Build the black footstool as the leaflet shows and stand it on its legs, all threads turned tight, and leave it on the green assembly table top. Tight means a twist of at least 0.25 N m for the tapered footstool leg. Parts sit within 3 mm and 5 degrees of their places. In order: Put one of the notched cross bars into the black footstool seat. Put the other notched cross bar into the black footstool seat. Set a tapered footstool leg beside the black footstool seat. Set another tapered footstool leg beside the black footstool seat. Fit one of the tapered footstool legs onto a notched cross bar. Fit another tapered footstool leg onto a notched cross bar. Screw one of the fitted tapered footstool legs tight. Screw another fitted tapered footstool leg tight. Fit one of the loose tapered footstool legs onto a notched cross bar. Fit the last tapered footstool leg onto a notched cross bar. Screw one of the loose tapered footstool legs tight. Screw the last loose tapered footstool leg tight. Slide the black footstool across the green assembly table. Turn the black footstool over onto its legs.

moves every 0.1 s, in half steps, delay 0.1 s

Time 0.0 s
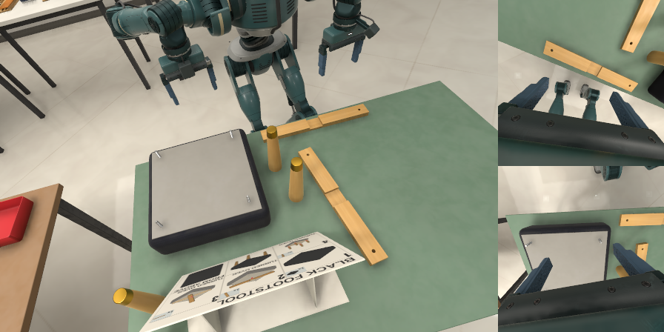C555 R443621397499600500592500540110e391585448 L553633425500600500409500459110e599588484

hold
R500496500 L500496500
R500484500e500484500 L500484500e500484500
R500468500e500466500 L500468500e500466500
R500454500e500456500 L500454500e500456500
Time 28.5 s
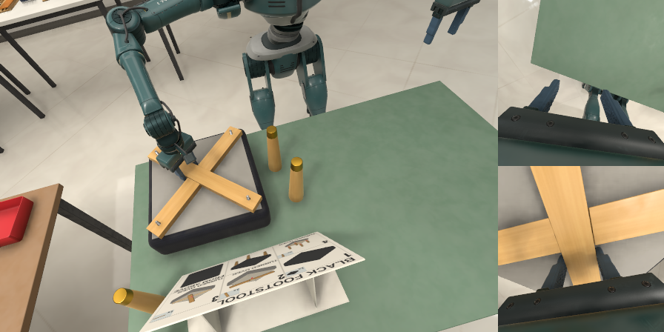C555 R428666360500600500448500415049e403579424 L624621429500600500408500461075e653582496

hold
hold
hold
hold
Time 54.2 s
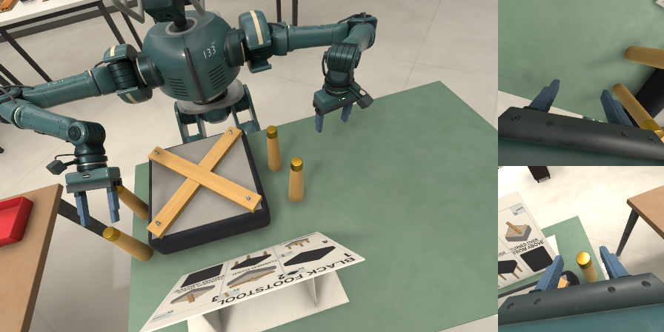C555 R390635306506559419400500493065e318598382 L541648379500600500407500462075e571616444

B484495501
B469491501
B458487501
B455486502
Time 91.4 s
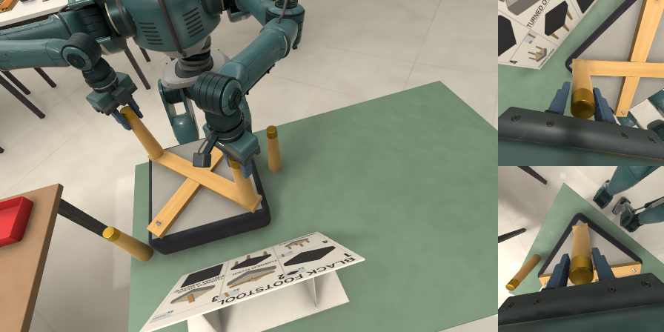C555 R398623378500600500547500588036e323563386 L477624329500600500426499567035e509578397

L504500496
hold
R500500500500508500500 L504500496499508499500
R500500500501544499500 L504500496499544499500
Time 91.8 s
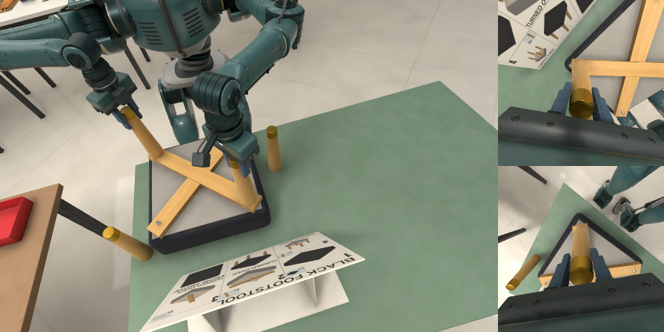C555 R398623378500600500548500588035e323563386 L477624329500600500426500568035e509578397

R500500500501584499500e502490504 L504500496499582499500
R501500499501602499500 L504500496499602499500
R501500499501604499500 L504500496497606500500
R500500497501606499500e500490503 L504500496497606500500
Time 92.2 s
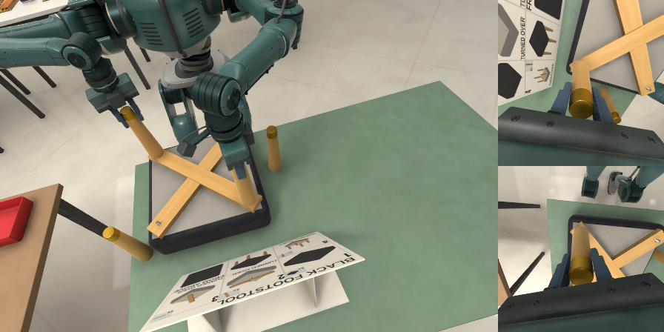C555 R398623378500600499590501544035e323561386 L477624329500600501478499598035e508578396

R499500499501606499500 L504500496497606500500
R499500499501606499500 L504500496497606500500
R499500499501606499500e497490506 L504500496496606499500
R499500499500606497500 L504500496496606499500
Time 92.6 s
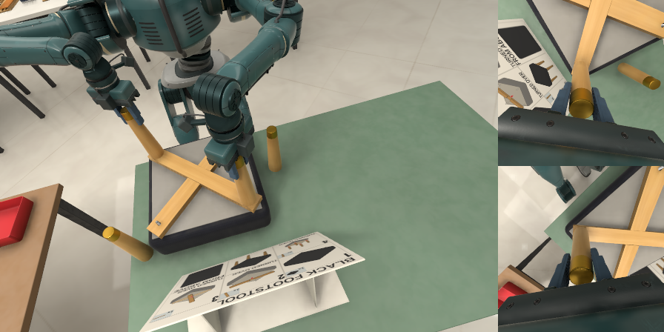C555 R398623378499600500594501467035e324559386 L477624329499600502554499584035e508578396

R499500499500606497500e499488507 L504500496497606500500
R499500499499606499500 L506498497496606502500
R497500500500604500500 L506498497496606502500
R497500500500604500500e500488506 L506498497497606500500
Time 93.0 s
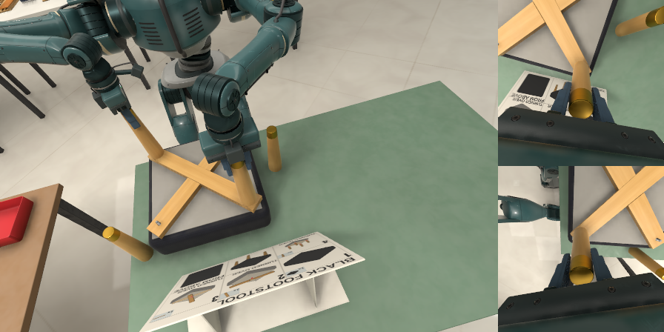C555 R398623378500600500533500406035e324556387 L477624329500600501599500510035e508577396

R497500500500606500500 L506498497497606500500
R497500500500606500500 L506498497497606500500
R496500502500606500500e502484507 L506498497499606501500
R496500502501606501500 L506498497499606501500
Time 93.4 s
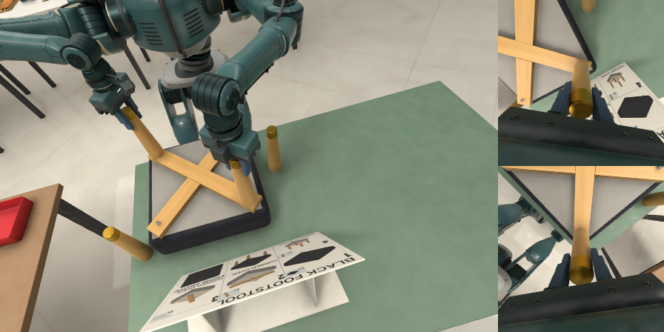C555 R398623378501600500465500406035e324555388 L477624329500600501583500444035e508577397

R497500503501606501500 L506498497499606501500
R497500503503606500500e503484506 L506498497497606500500
R497500503503604500500 L506498497497606500500
R497500503503604500500 L506498497497606500500
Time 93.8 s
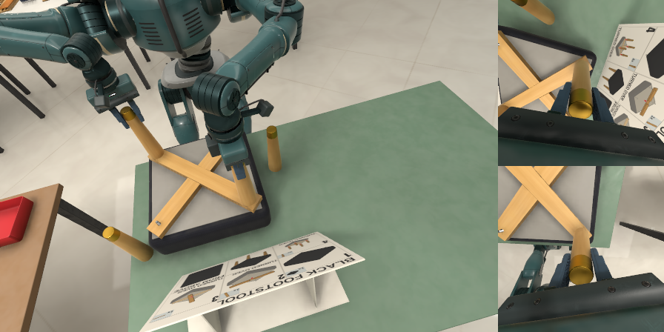C555 R398623378500600499408500460034e325551389 L477624329499600501518501402035e509577397

R499500504504606498500e504484507 L506498497499606499500
R499500504504606498500 L506498497496606499500
R500500503501604499500 L506498497496606499500
R500500503501604499500e504482507 L506498497496606499500
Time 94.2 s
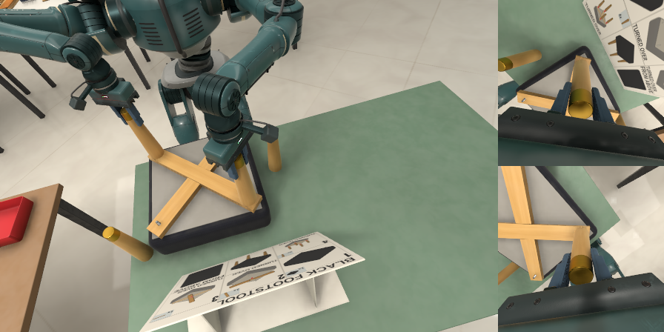C555 R398623378499600500407500537034e327547390 L477624329500600501442501418035e508577397

R500500503501606499500 L504498496497606500500
R502498504501606499500 L504498496497606500500
R503498503501598499500e506480508 L504498496496600502500
R503498503501562499500 L504498496496564502500
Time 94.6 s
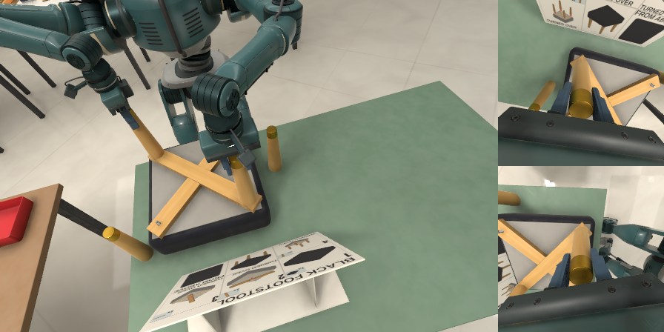C555 R398623378499600500461500592034e328544391 L477624329500600501401501483034e508577396

hold
L504498496
hold
R501498501501500499514 L504498496499500501514
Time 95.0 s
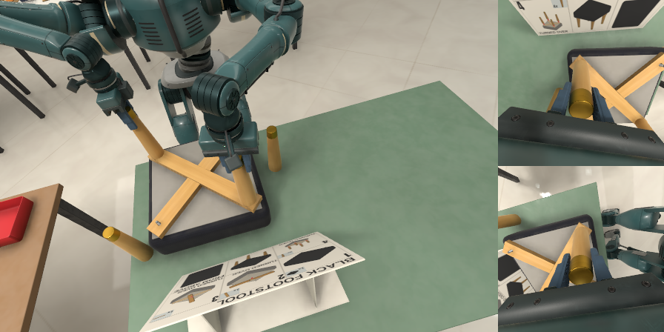C555 R398623378499600500478500598034e329542392 L477624329500600501400500502034e509577397

hold
hold
hold
R500500500500492500500 L500500500500494500500
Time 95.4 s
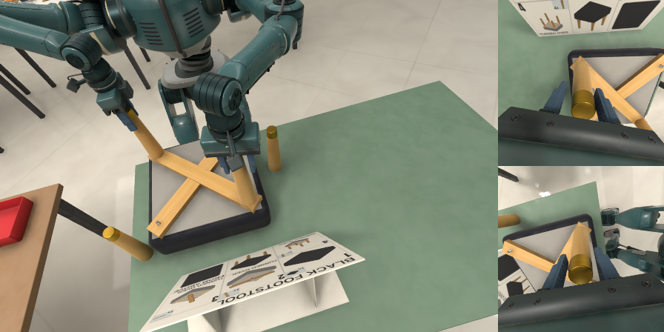C555 R398623378500600500478500598048e329542392 L478624329500600500400500502048e509577397

R500500500499454499500 L500500500500456500500
R500500500499414499500 L500500500500414500500
R500502500499396501500e496516493 L500500500500396500500
R500502500499392501500 L500500500500392500500
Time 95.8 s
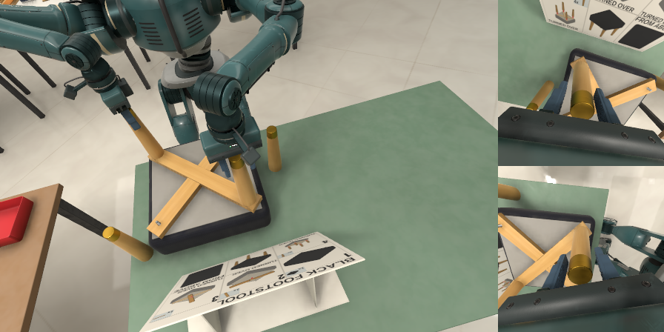C555 R398623378500600500439500579048e327544391 L478624329500600500408500460048e509577397

R500500500500392500500 L500500500500392500500
R500500500500394500500e494516494 L500500500501394501500
R500500500499392501500 L499500501501392501500
R500500500499392501500 L500500500501392499500
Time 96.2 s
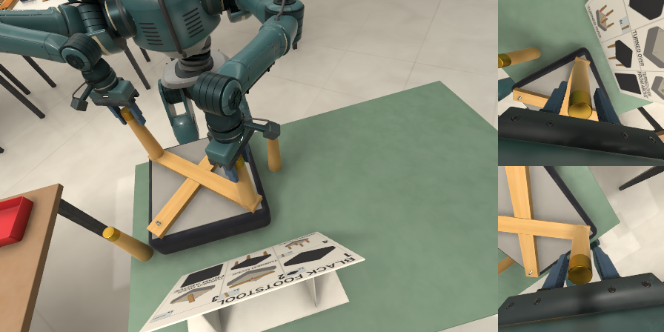C555 R398623378500600500401500511048e326548390 L478624329500600500466500406048e509577397

R500500500500392500500e496514496 L500500500501392499500
R500500500500394500500 L500500500500392500500
R500500500500394500500 L500500500500394500500
R500500500499392499500e494514497 L500500500500394500500
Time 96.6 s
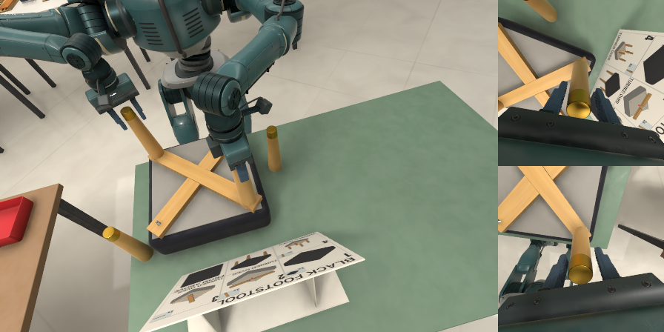C555 R398623378500600500424500435048e325551389 L478624329500600500545500411048e509577397

R500500500499392499500 L500500500500392500500
R500500500499392501500 L500500500501392501500
R500500500499392501500 L500500500501392501500
R500500500500392500500e499510499 L500500500500392500500
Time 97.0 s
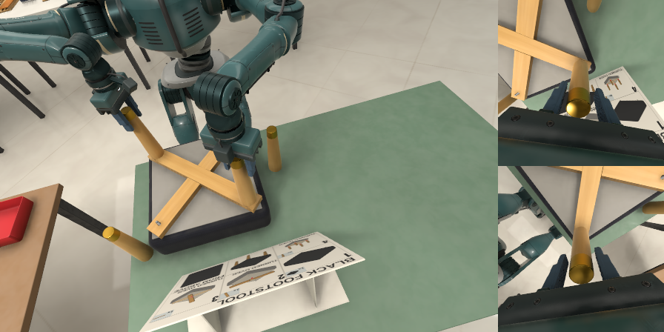C555 R398623378500600500496500400048e324555388 L478624329500600500596500471048e509577397

R499500501500394500500 L500500500501392499500
R500500500499392501500 L500500500501392499500
R500500500499392501500e498510496 L500500500500392500500
R500500500500392500500 L500500500500392500500
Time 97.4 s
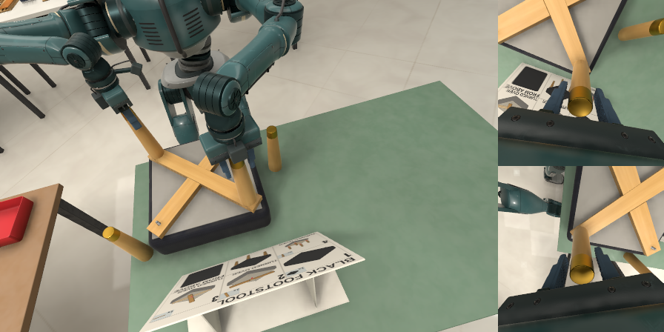C555 R398623378500600500576500435048e324558387 L478624329500600500581500559048e509577397

R500500500500392500500e499508499 L500500500501392501500
R499500499500394500500 L500500500501394501500
R500500500500394500500 L500500500501394499500
R500500500499394501500e500508497 L500500500501394499500
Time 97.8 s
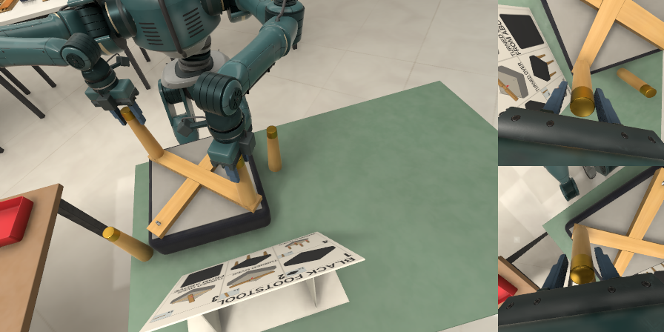C555 R398623378500600500599500510048e323561386 L478624329500600500514500599048e509577397

R500500500499392501500 L500500500500392500500
R500500500500400500500 L501500501500400500500e500510497
R500500500500436500500 L500500500500436500500
L499502499500478500500
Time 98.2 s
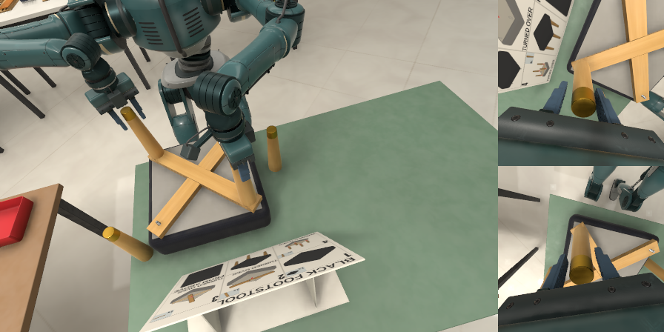C555 R398623378500600500573500569048e323562386 L478624329500600500451500587048e509578397

hold
hold
R500500500500500500460 L500500500500500500460
R500500500500500500460 L500500500500500500460
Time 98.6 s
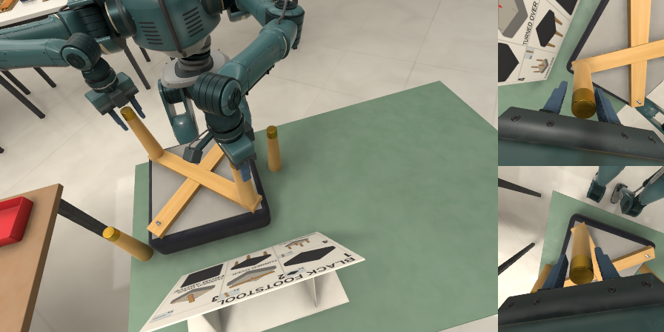C555 R398623378500600500570500571048e323562386 L478624329500600500447500585048e509579397

R500500500500500500460 L500498500500500500460
R500500500500500500464 L501498499500500500461
hold
hold
R500500500500508500500 L504498496499508501500
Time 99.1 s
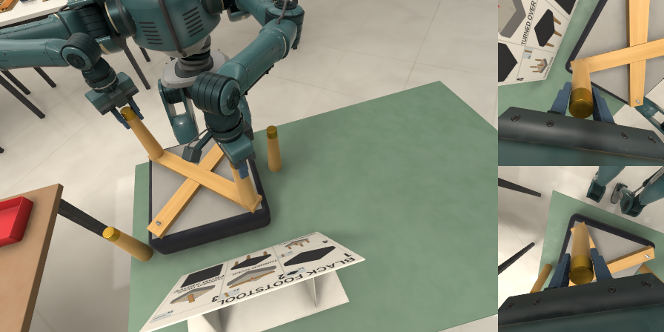C555 R398623378500600500570500571035e323562386 L477624329500600500447500585035e509579397

R500500500500546500500 L504498496499546501500
R500500500500586500500e503490503 L504498496499584501500
R499500499501604499500 L504498496499604499500
R499500499501606499500e500488506 L503498497499608499500
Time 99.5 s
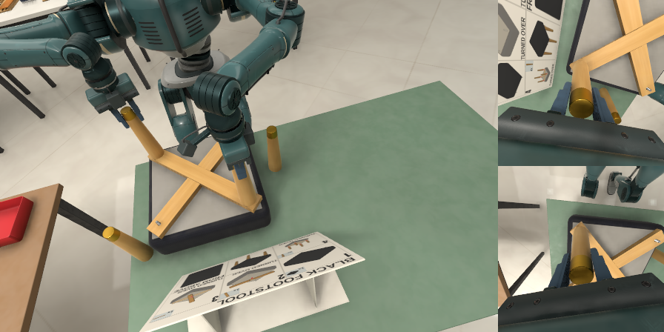C555 R398623378500600500590500544035e323561386 L477624329499600500478500597035e509579397

R499500499501608499500 L503498497497608500500
R499500499501608499500 L503498497497610500500
R499500499501608499500e499490504 L503498497497610500500
R499500499501608499500 L503498497497608500500
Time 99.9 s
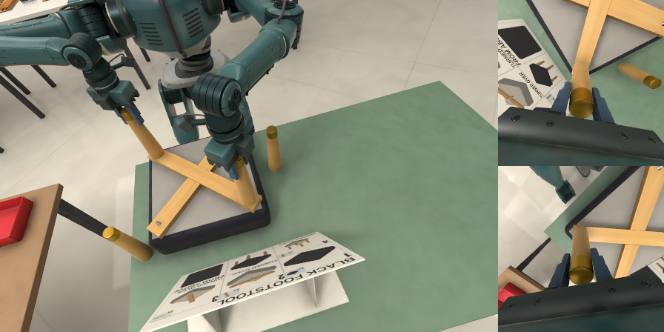C555 R398623378500600500594500466035e324559386 L477624329500600501556499583035e508578396

R499500499500610500500 L503498497496608502500
R497500500500608500500e500486506 L504498498496608502500
R497500500500608500500 L504498498496608502500
R497500500500608500500 L504498498499610501500
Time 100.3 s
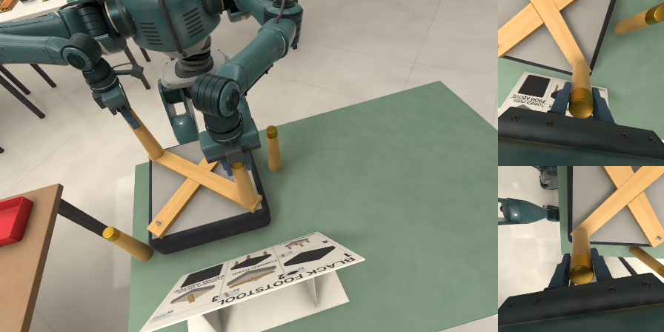C555 R398623378500600500540500408035e324556387 L477624329501600501598499517035e508578396

R497500500501608501500e504484504 L504498498499610501500
R497500500501606501500 L504498498499608501500
R496500502503608500500 L504498498499608501500
R496500502503608500500e503484506 L506498497500608500500
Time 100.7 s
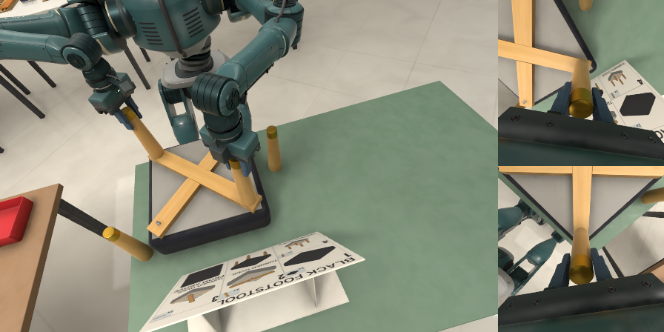C555 R398623378500600499461499408035e325554388 L477624329500600500580500440035e509578397

R497500503503610500500 L507498498500610500500
R500500500501612499500 L507498498499612499500
R500500497500612500500e504482507 L506500497499614499500
R500500497501610501500 L504500498499612499500
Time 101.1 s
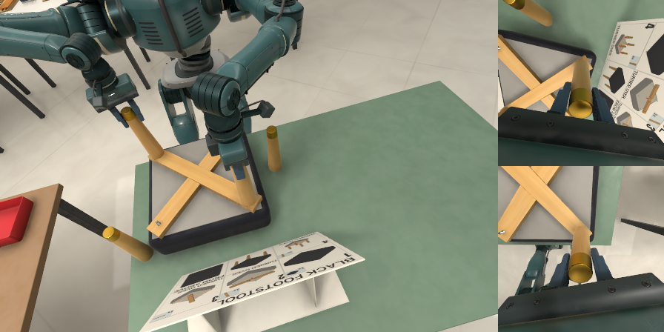C555 R398623379501600500406501465035e325551389 L477624329500600500513500401035e509577397

R500500497501612501500 L501500499497612500500
R499500499500612500500e507480507 L500500500500612500500
R499502499500612500500 L500500500500612500500
R499502501501610501500 L499502501500612500500
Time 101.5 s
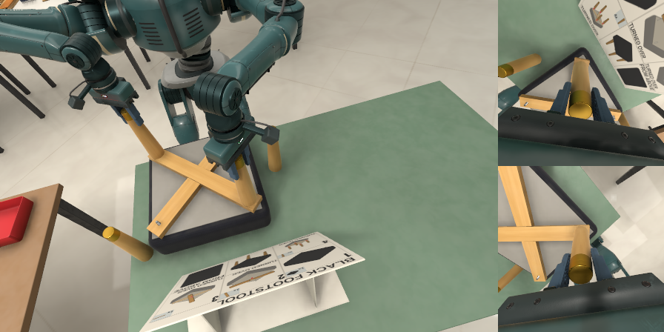C555 R398623378501600500410500543035e326547390 L478624328500600500437500422035e509577397

R499502501503612503500e514476505 L501502501500614500500
R500502500501602501500 L501502501499604501500
R499502501500566500500 L503502503500566500500
R500500500500526500500
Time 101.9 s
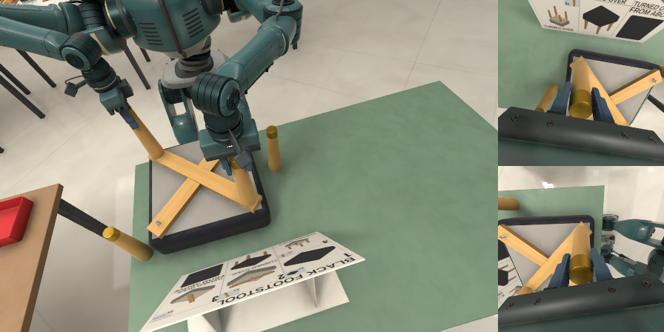C555 R398623378500600500467500595035e328543392 L477623328500600500400500491035e508577396

R500500500
hold
R500500500501504501531 L504502501500504500531
hold
